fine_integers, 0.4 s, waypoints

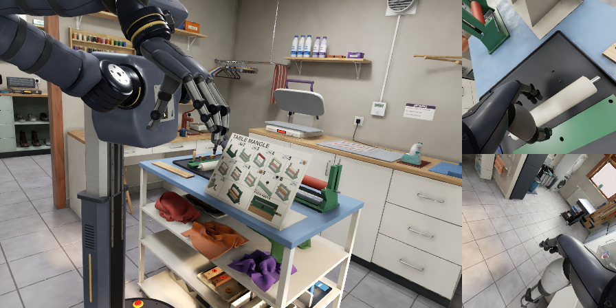R 392 -444 416, 0 0 -100, 100 0 0, 96, tips 15 -12 123, 21 106 124, 4 106 125, -13 107 122, -28 104 102. L 116 666 78, -30 17 -94, -82 46 34, 56, tips 15 -11 125, 24 -82 126, 6 -83 126, -10 -40 66, -21 -39 60. Base. Camera 579 -872 499, -24 94 -24, 96 27 10
39210,-44432,41602,-22206,-22216,-8,9600,1492,-1206,12305,2112,10565,12424,394,10633,12532,-1255,10669,12163,-2816,10436,10223,11554,66594,7834,14790,-25363,-4516,5600,1503,-1125,12464,2420,-8185,12570,618,-8265,12568,-966,-4027,6626,-2112,-3931,5976,0,0,0

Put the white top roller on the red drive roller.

39235,-44411,41598,-22208,-22211,0,9600,1492,-1200,12307,2112,10562,12425,393,10631,12533,-1256,10666,12164,-2816,10434,10224,11715,66599,2973,14731,-25291,-4512,5525,1510,-1098,12466,2421,-8253,12568,616,-8279,12572,-967,-4027,6637,-2087,-3935,5981,-9,1,0
